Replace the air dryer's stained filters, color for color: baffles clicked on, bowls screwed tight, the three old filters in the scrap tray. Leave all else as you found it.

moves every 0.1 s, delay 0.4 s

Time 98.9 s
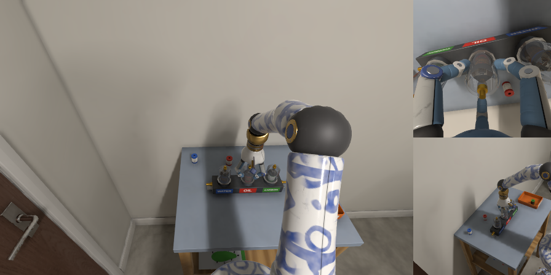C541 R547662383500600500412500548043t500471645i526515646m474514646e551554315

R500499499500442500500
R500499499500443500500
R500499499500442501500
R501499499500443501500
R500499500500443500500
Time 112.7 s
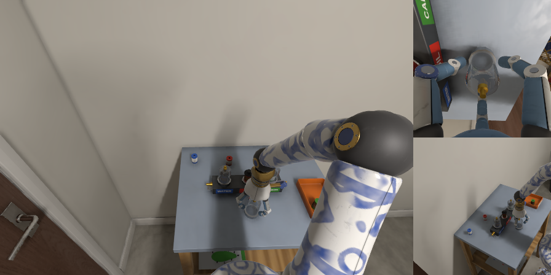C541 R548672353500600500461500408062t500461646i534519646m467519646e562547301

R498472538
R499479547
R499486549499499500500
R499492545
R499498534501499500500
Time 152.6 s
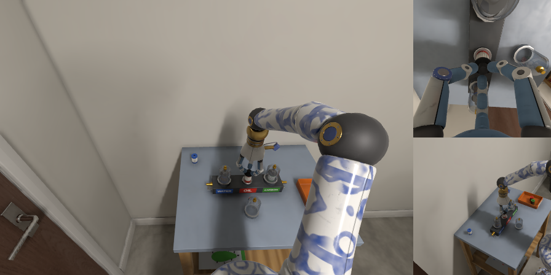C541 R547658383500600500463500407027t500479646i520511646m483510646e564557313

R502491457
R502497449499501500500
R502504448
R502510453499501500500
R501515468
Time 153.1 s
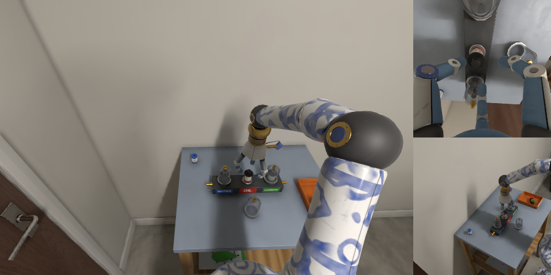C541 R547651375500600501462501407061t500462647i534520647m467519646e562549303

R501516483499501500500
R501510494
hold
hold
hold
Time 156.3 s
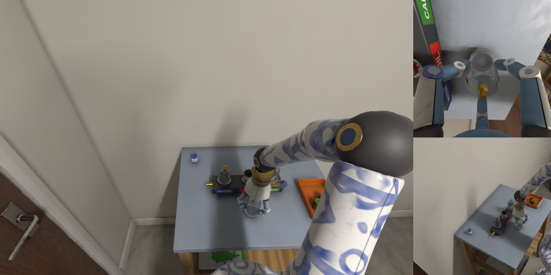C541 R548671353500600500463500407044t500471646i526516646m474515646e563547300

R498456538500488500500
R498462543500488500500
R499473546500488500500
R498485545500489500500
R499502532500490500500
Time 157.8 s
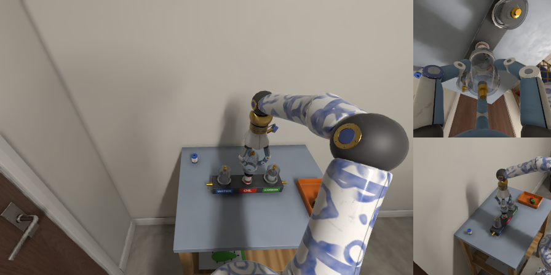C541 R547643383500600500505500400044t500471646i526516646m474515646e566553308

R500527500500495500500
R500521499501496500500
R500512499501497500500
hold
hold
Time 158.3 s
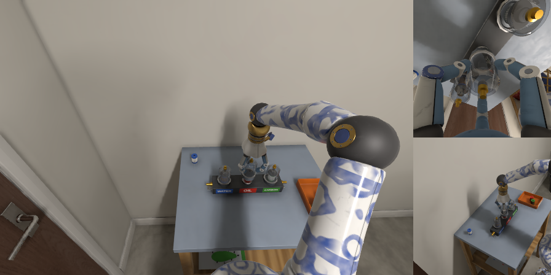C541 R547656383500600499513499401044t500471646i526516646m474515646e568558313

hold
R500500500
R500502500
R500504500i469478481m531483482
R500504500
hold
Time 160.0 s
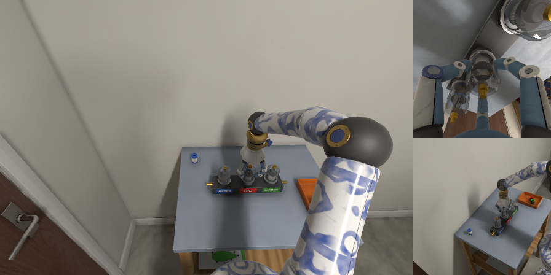C541 R547661383501600500503500400044t500471646i527515646m475516645e568559314

R500499499500558500500
R499499499500560500500
R499499499500559500500i468481481m529481483
R499499500500559500500
R499499500499559500500
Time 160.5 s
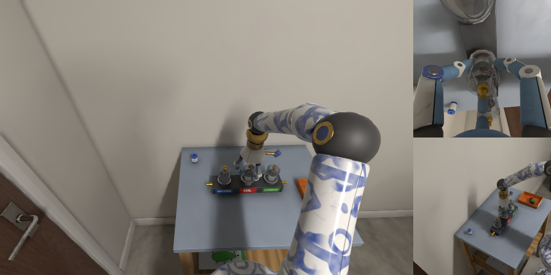C541 R547661383500600500426500433043t500471646i527515646m475516645e561556314

R499499500499559500500
R499499499500560500500
R499499499500559500500
R499499500500559500500
R499499500499559500500
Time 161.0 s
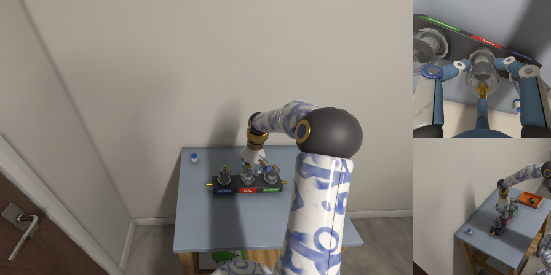C541 R547661383500600500406500533043t500470646i527515646m475515645e552554315

R499499500499560500500
R499499500500559499500
R498499500500559499500
R499499500500559500500
R499499500500559500500
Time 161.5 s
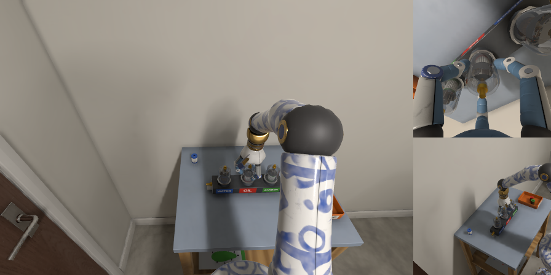C541 R547661383500600500483500599044t500470646i527515646m475515645e545554315

R499499500499560500500
R499499500499560500500
R499499501500559500500
R499499500500559499500
R499499500499559500500
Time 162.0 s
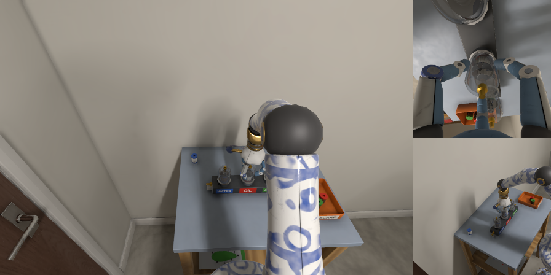C541 R547662383500600500578500562044t500470646i526515646m475515646e537554315

R499499501499559500500
R499499500500559500500
R499499500500559500500
R500499500499560500500
R500499500499560500500
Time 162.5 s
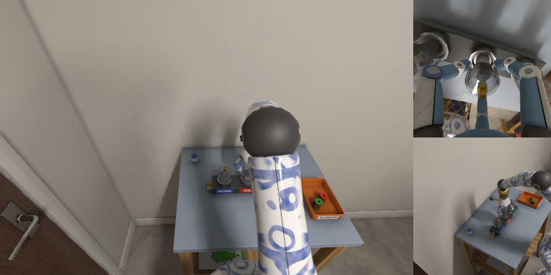C541 R547662383500600500592500461044t500471646i526515646m475515646e528556316

R499499500500558500500
R499499500500550500500
R500499500499538500500
R500499500499521500500m528480482
R500499500500508500500
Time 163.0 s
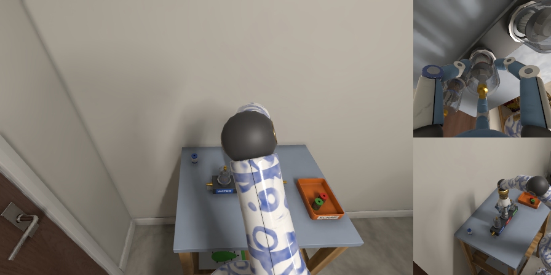C541 R547662383500600500511500401044t500471646i527515646m475515646e520559317

hold
hold
R499499500500498500500t500520492i475484487m523485488
Rt500507498i491494497m508495497
R499499500500498500500t500499500i501500500m500501500
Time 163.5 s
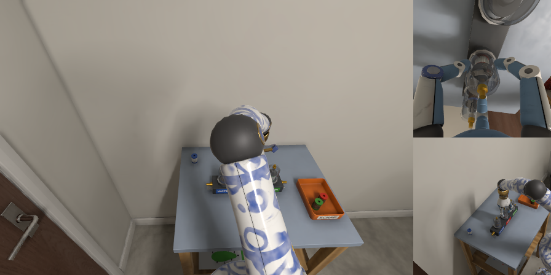C541 R547662383500600500475500403044t500470646i527515646m475515646e517560318

Rt500499500i501500500m499501500
Rt500499500i501500500m499501500
R500500500500499500500t500498500i501500500m498501500
R500500500500497500500t500494500i504502500m495502500
R500500500500494500500t500494500i505503500m494503500
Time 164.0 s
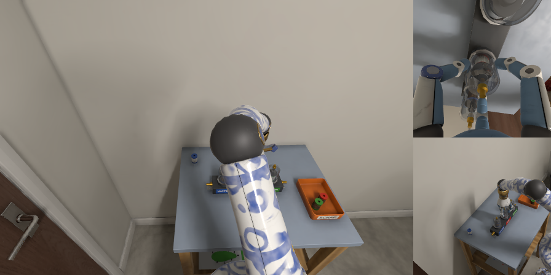C541 R547662383500600500477500403048t500468646i529516646m473516646e517560317

R500500500500484500500
R501499499500471500500t500498500i502501500
R501499499500458500500
R500500500500448501500
R500500500500444501500
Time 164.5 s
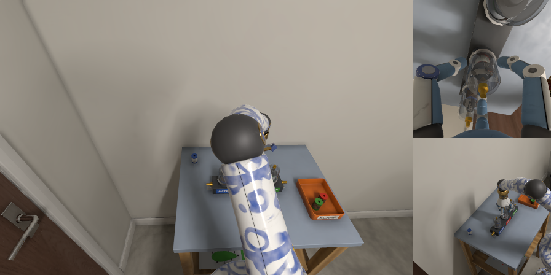C541 R547662383500600500489500401060t500462646i534519647m468519646e518560317

R501499500500443500500
R501499499501443500500
R500499500501443500500
R500500500500443500500
R500500500500443501500
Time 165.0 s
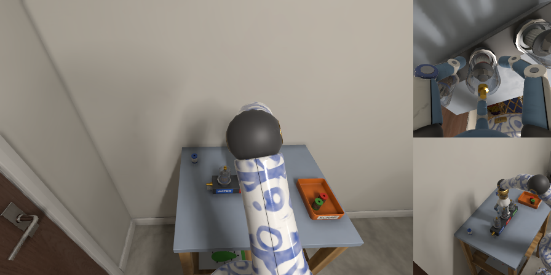C541 R547662383500600500571500429061t500461646i534519647m467519646e525557317

R500500500500442501500
R500499500500443500500
R500499500500443500500
R500500500500444501500
R501500500500444501500
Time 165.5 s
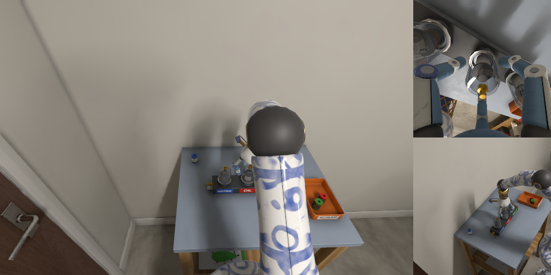C541 R547662383500600500597500525062t500461646i534519647m467519646e534554316

R500499500500443501500
R500499500501443500500
R500500500501443500500
R500500499500442500500
R500500500500443501500
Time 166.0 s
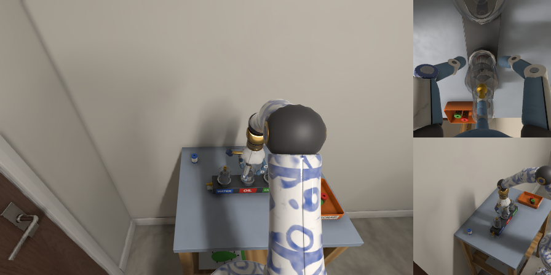C541 R547661383500600500529500596062t500461646i534519647m467519646e541554315

R500500500500443501500
R500500500500443500500
R500499500500444500500
R500499500500443500500
R501500500500443501500
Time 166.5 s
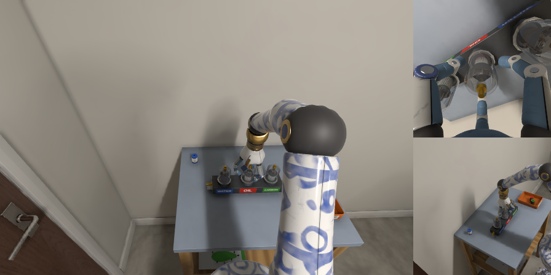C541 R547662383500600500432500574062t500461646i534519647m467519646e549554315

R500500500500443501500
R500500500501443500500
R500500499501443500500
R500500499500443500500
R500500500500443501500
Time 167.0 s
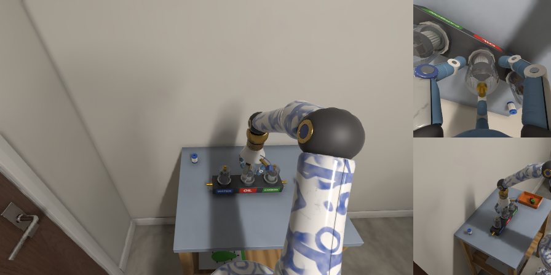C541 R547661383500600500402500480062t500461646i534519647m467519646e557555315

R500499501500443501500
R500499500500444501500
R500500500501452500500
R500500499501462500500e515507500
R500500499500479500500
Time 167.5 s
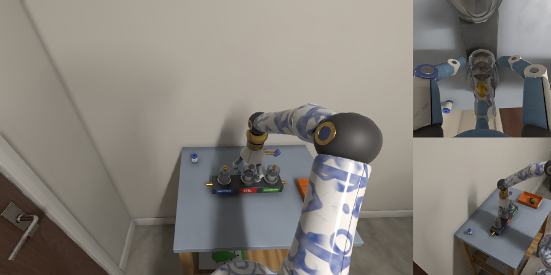C541 R547661383500600500467500406062t500461646i534519647m467519646e565558315

hold
R500500500500499500500
hold
hold
R500500500500501500500t500502500i498499500m502499500
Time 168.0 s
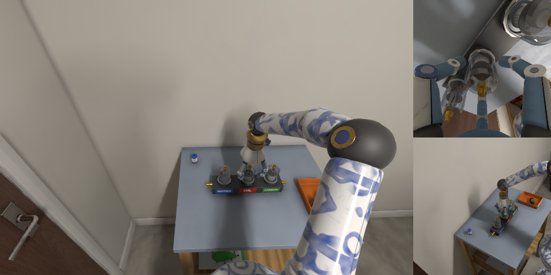C541 R547661383500600500521500402062t500461646i534519647m467519646e570561315

R500500500500502500500t500505500i496498500m504498500
R500500500500502500500i496498500
Rt500505500i496498500m504498500
R500499500500501500500t500505500i496498500m503498500
Rt500505500i496498500m503498500
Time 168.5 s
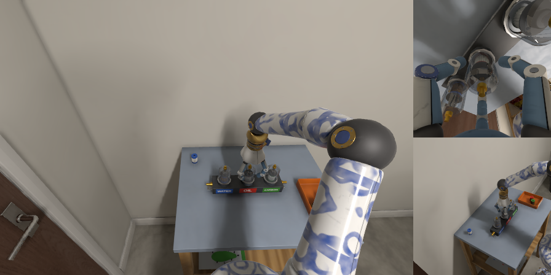C541 R547661383500600500520500402058t500463646i533518647m468518646e570561314

R500500500500501500500t500499500i496498500m503498500
Rt500499500i500501500m503498501
R500500500500502500500t500507498i493496498m506497498
R500500500500505500500t500519493i479488490m520488491
R500500500500516500500t500529487i466481480m532482481
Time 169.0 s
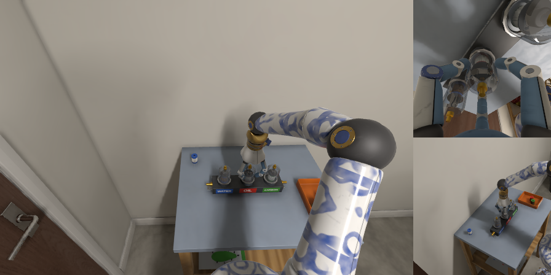C541 R547661383500600500518500402048t500468647i528516647m472516646e570560314

R500500500500528500500t500530485i464479477m534479478
R500499500500542500500t500530486
R500499500500551500500
R500499499499555500500t500529486
R500499499499556500500
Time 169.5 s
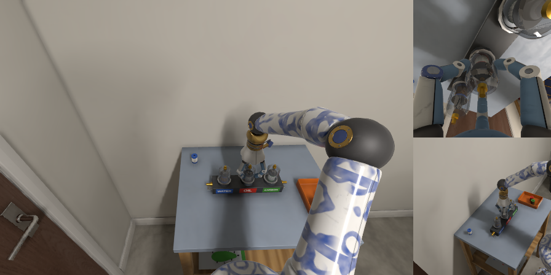C541 R547662383500600500496500400043t500470646i526516646m475515646e568560315

R500499499499556499500
R500499499500556499500
R500499499500556499500
R500499499499556500500
R500499499499556500500
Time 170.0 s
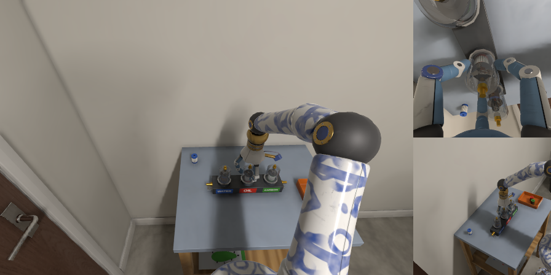C541 R547662383500600500415500447043t500470646i526516646m475515646e560556314

R500499499500555500500
R499499499500555499500
R499499499499556500500
R499499499499556500500
R499499499499556500500
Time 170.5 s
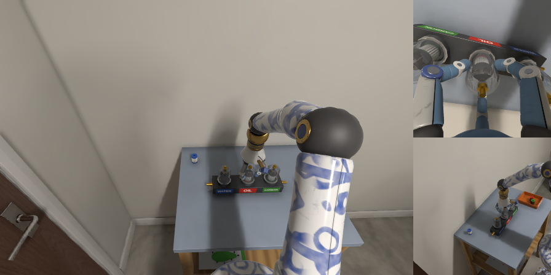C541 R547662383500600501410500543043t500470646i526516646m475515646e553554314

R499499499499556500500
R499499499500556500500
R499499499500556500500
R499499499499555500500
R499499500499556500500
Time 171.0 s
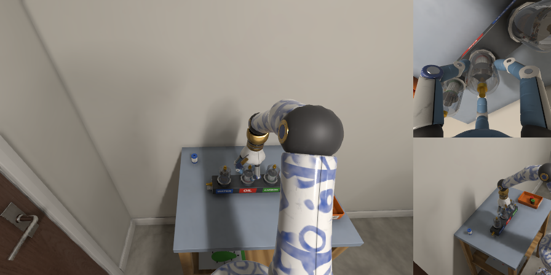C541 R547662383500600500489500599043t500470646i526516646m475515646e545554315

R499499500499556500500
R499499500500556500500i466479478m534481479
R499499500500556500500
R499499500500556500500
R499499500499556500500
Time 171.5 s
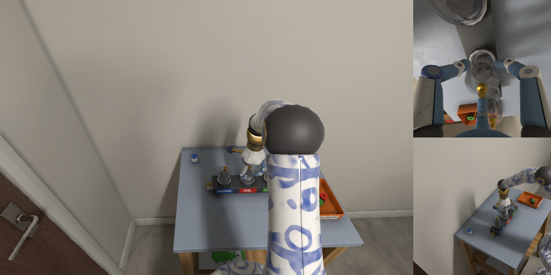C541 R547662383500600500578500562043t500470646i526516646m475515646e537554316

R499499500499556500500
R500499500500554500500
R500499500500546500500
R500499500500536500500
R500499500500526500500
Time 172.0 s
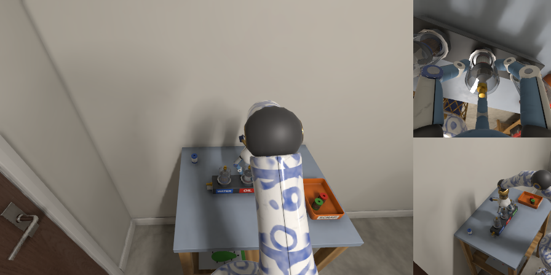C541 R547662382500600500594500467043t500471646i526516646m475515646e530555316

R500499500500520500500
R500499500500517500500i463482478m531478479
R501499500500517500500
R501499500500517500500i461483478m529476480
R501499500500517500500
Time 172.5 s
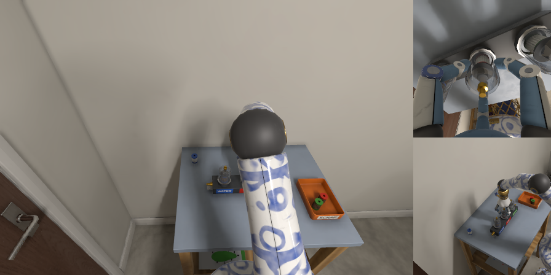C541 R547662382500600500559500419043t500470646i528514646m478517645e525557317

R501499500500513500500
R502499500500509500500i460486478m527475480
R500500500500499500500i459487477m525473480
Ri458488477m525471480
hold
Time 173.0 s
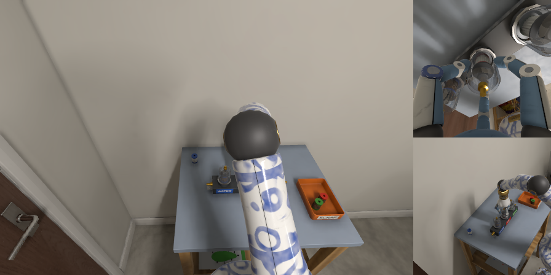C541 R547662382500600500535500406044t500470646i530512646m480519645e523557317

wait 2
R500500499500503500500i459489477m526471479
R500500499500504500500
Ri458490477m525470479
hold
Rm525469479
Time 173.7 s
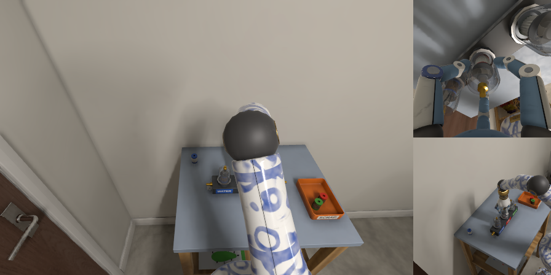C541 R547662382500600500536500407043t500470646i528512646m478518645e522557317

hold
Rt500523491i465489483m523476484
R500499500t500508498i488497497m508492497
R500499500500501500500t500499500i500501500m499500500
Rt500499500i500501500m499500500
Rt500499500i501501500m498500500
Rt500498500i501501500m498500500
R500499499500501500500t500495500i503504500m493502500
R500499499500502500500t500493500i504506500m492501500
R500499500t500496500i502505500m493500500
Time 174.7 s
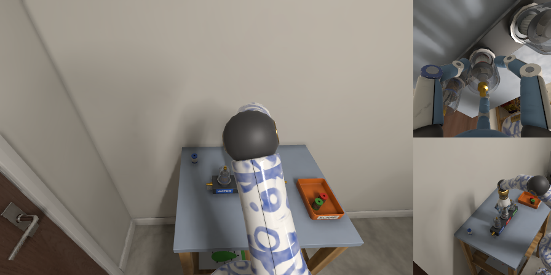C541 R547662382500600501535500406048t500468646i531513646m477520646e522557317

R500494500t500498500
R500486500m498499500
R500476500m498499500
R499469500500501501500
R494466500499504501500
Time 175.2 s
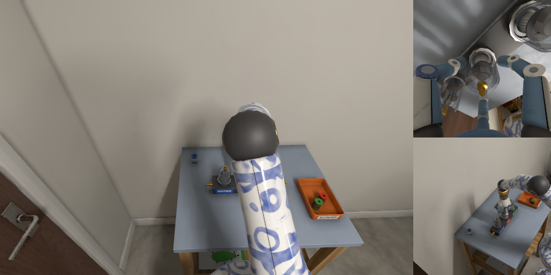C541 R547662382500600500533500406061t500462646i534519647m468521646e522557316

R487467500499509500500
R474476500500512500500
R464488499500514500500
R458501498499515500500
R459510499499515500500
